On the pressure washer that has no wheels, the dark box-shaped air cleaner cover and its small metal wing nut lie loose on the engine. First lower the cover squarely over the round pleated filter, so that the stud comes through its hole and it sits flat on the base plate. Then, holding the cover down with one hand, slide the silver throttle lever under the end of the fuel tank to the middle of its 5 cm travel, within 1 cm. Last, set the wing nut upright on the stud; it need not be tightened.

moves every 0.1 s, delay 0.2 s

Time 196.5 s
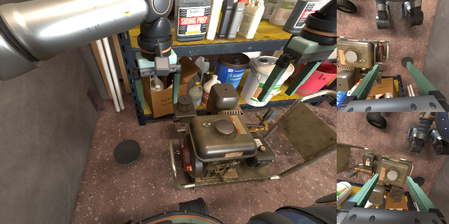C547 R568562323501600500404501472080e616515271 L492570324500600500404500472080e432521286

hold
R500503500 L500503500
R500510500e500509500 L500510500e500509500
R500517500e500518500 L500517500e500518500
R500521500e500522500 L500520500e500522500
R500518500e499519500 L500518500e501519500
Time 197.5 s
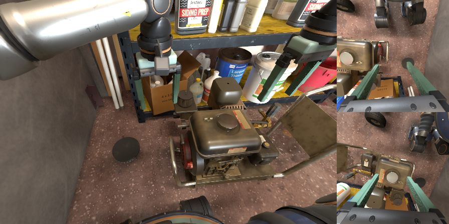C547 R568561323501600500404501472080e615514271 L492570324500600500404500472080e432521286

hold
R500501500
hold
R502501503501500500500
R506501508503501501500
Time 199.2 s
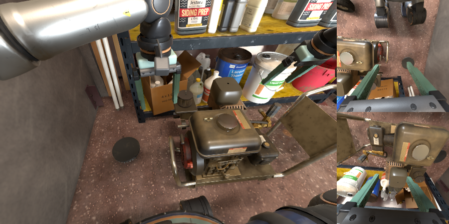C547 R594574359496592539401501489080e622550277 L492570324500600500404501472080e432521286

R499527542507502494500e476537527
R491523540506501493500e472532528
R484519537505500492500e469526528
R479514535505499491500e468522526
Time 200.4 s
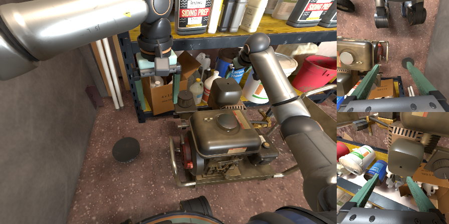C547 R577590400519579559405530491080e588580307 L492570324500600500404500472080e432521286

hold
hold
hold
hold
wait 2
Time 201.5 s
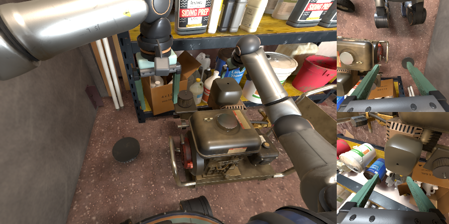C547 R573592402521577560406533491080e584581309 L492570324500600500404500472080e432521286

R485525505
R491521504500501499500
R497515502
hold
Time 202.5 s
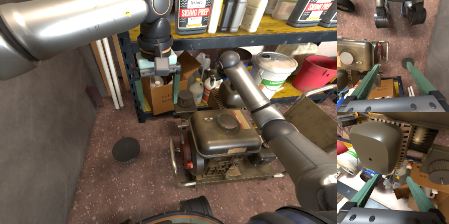C547 R565605405523577559406533493080e578586309 L492570324500600500404500472080e432521286

R512487494501500501500
R520491490
R523501489500499501500
R521511491
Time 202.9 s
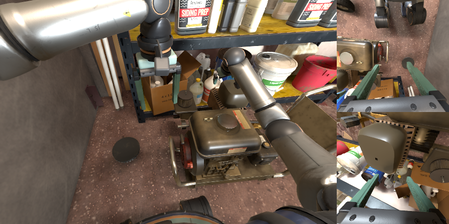C547 R569601403522577560406533493080e580585309 L492570324500600500404500472080e432521286

R512515496
R504513499
R500508500
hold
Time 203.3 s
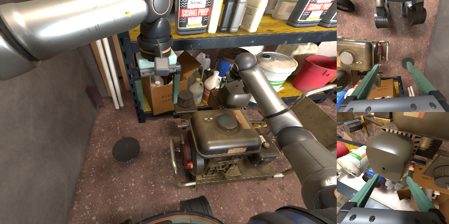C547 R576605400521577560406532492080e587587304 L492570324500600500404500472080e432521286

hold
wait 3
R499504500
R498507499
R498508498499500500500
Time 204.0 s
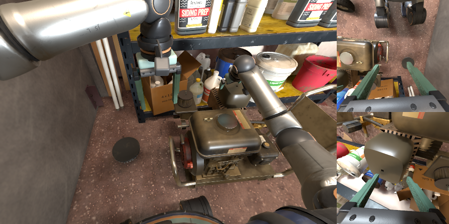C547 R576606400522577560406532492080e587587303 L492570324500600500404500472080e432521286

R498507499
R499507499
R500505499
R500503500
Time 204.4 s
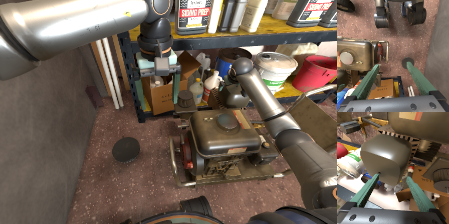C547 R575609399522578559406532492080e587589302 L492570324500600500404500472080e432521286

hold
hold
R501502500500500500479
hold
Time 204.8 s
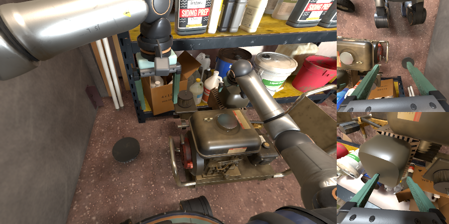C547 R575610399522577560406533492080e587589302 L492570324500600500404500472080e432521286

hold
hold
hold
hold
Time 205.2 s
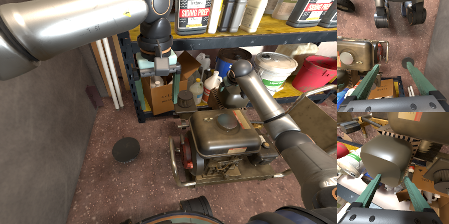C547 R575610399522577560406533493066e587589302 L492570324500600500404501472080e432521286

hold
R500504500499500501490
hold
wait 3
R500500500 L501504502502501500460
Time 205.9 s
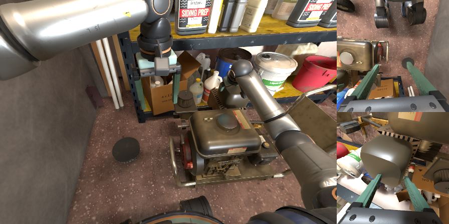C547 R575609399522577560406533493066e587589302 L492570324500600500404501472080e432521286

R499493500 L501509504504503499460
R497482501 L501517507506505499460
R492473503 L502522509509507498460
R479476507 L503528510512509498460
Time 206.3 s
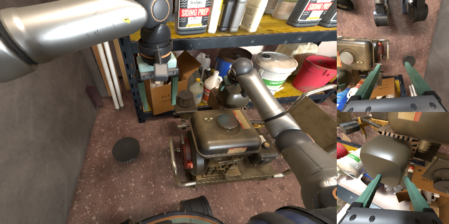C547 R575608399521578559406532492065e587589302 L492573326501600504403502475065e431522286

R466485510 L503531512513511498460
R458492513500499499500 L503534513514512497460
R456496514 L504533513514511497467
R456497513 L504532512514511497500
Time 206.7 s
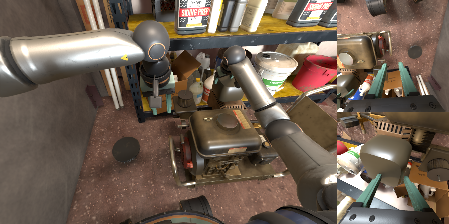C547 R564600402521578559406532492065e580585308 L493585331506597522401508491029e426527287

R457498512 L504532512514511497500
R463498511 L503532512514511497500
R470499509 L504532512514511498500
R478499506 L505532512514511498500
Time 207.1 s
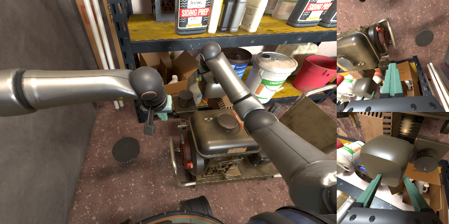C547 R545600408521578559406532491065e565582315 L495599336516590540401513510000e420535287

R486499504 L505532512514511497500
L504531512514511497500
R498498500 L504531512514511497500
L505531512515511497500
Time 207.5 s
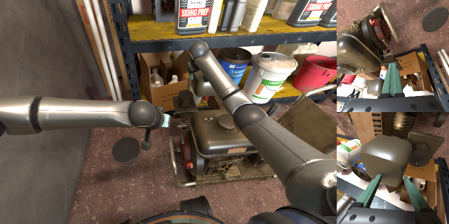C547 R537600411521578559406532491065e557579318 L497614341527580554405513528000e416544287

R500499500 L504531511514511498500
L504525508512509498500
L503520507510507498500
L505517505509507498500e493544484
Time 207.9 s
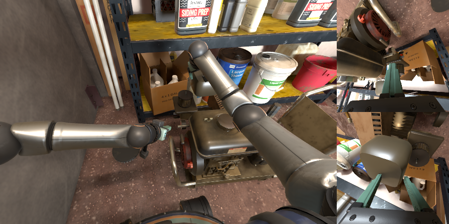C547 R537600411521578559406532491065e557578318 L499627346539567564411508546000e414558286

L507515504508507498500e494568470
L503515505507506499500e500577458
L499516505507505500500e507565458
L498516504506504500500e510543468
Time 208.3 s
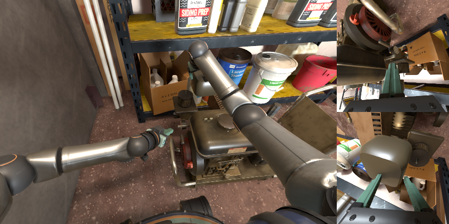C547 R537600411521578559406532491065e557578318 L502634348548557567417505556000e412579278

L500512504505503499500e508523482
L501508502504503499500e504511491
Le501504497
hold
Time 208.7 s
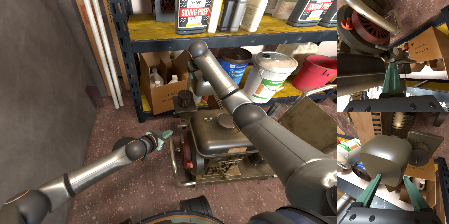C547 R537600411521578559406532491065e557578318 L501640350552551568420501560000e415598265

hold
hold
R494499500
R487499500
R476499499501499499500
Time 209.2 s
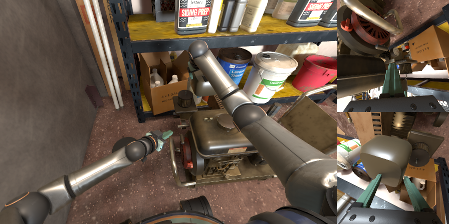C547 R537599411521578559406532491065e557578318 L501640350553550568421500561000e415599264

R467499498
R458501499501500500500
R456507499501500500500
R470525499
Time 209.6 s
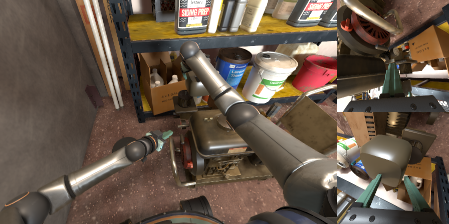C547 R527600410521578559406532490065e550577318 L501640350553550568421500561000e415599264

R487540499
R498544499
R499537499
R500527499
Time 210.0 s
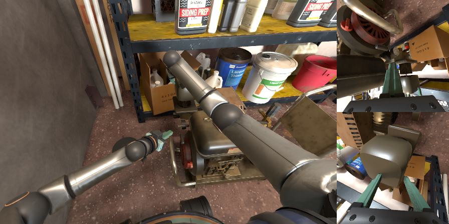C547 R514610410521578559406532491065e541578317 L502640350553550568421500561000e415599264

R501516500
R500507500
hold
R500499499
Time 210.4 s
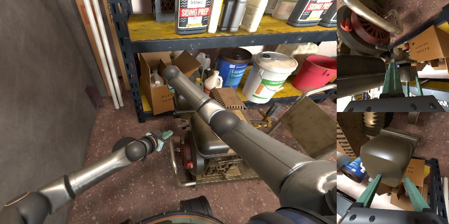C547 R514623410520578560406532491065e540582315 L502640350553550568421500561000e415599264

hold
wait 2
R500500500
R500502500
R500503500
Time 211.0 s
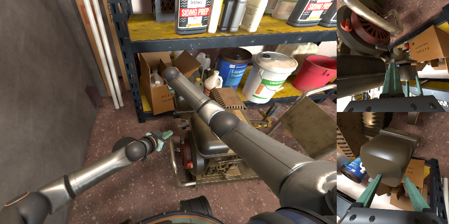C547 R513623410520578559406532491065e540582315 L502640350553550568421500561000e415599264

R500504499
R500503500
R500502500
hold
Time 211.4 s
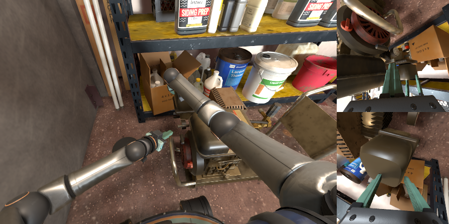C547 R514625410521578559406532491065e540583315 L502640350553550568421500561000e415599264

R500500500
hold
hold
hold
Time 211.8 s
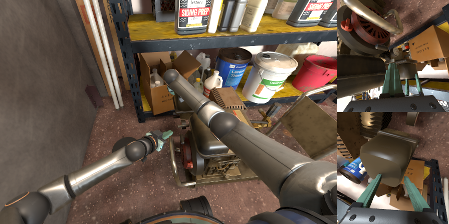C547 R514626410520578559406532491065e540583314 L502640350553550568421500561000e415599264

R500499499
hold
R500499499
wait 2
R500500500500500500515
hold
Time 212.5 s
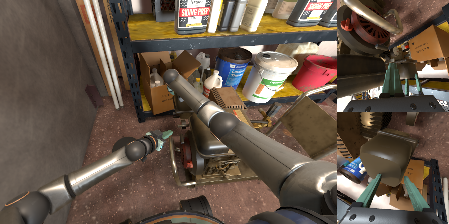C547 R513626410520578559406532491065e540583314 L502640350553550568421500561000e415599264

R500501500500500500500
hold
hold
R500500499
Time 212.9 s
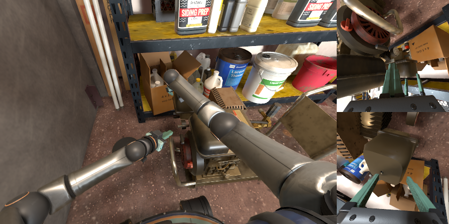C547 R513626410520578560406532491080e540583314 L502640350553550568421500561000e415599264

hold
hold
hold
R501499500500500502500e505499502 L502501501
R501498500499500504500 L504502502
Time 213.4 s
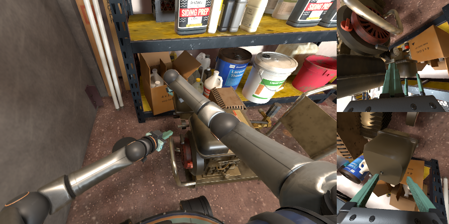C547 R513626410520578560406532491080e540583314 L502640350553550568421500561000e415599264

R501497501497500507500 L507504503
R502496501496501510500 L510506503e514508498
R505494501495501512500 L514508505e520511497
R507494500495501514500 L516509506e523510499
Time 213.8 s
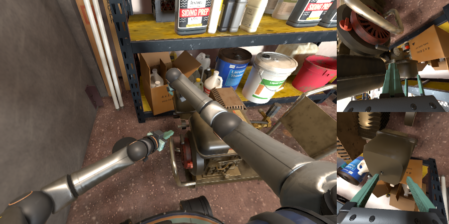C547 R514625410516580558404526490080e542583315 L503641351553550568421500561000e417600265

R514495502495501513500 L516509509501500500500
R519499503496500510500 L515509510
R517504503498500506500 L511508510
R509510501499500503500 L507505510
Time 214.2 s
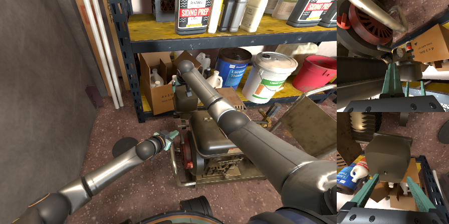C547 R517623410500585552401506491080e548582316 L510645354553550569421500561000e426603265

R503510500 L504504508
R501509499 L502503505
R501509499 L501502502
hold
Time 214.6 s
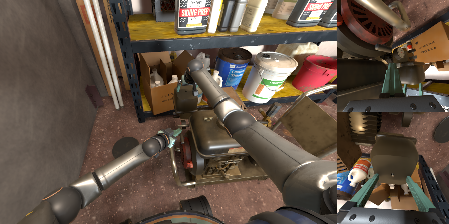C547 R522624411494586551400499490080e551583316 L513647358553550569421500561000e432602268

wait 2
R502509499
hold
L500502501
hold
